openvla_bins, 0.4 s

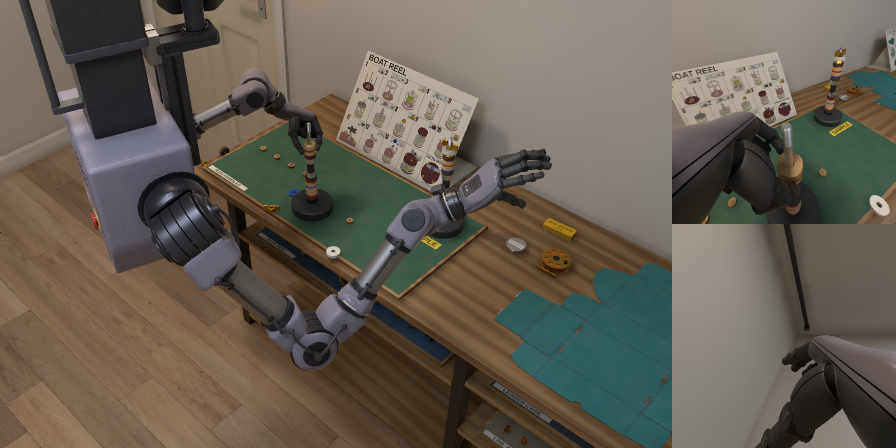R 374 -84 1419, 98 8 17, 17 -74 -65, 96, tips 15 -12 123, 26 105 124, 5 106 125, -16 106 122, -40 102 103. L -73 -205 1990, 22 95 24, -84 31 -45, 16, tips 14 -24 124, 22 -67 125, 5 -43 68, -11 -40 61, -27 -38 55. Base. Camera 1369, -1 -75 -66

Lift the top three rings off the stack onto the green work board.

128 128 128 128 128 128 255 128 128 128 128 128 128 128 128 128 128 128 128 128 128 128 128 128 128 128 128 128 62 128 132 128 128 123 128 128 128 131 128 128 131 128 128 131 128 128 128
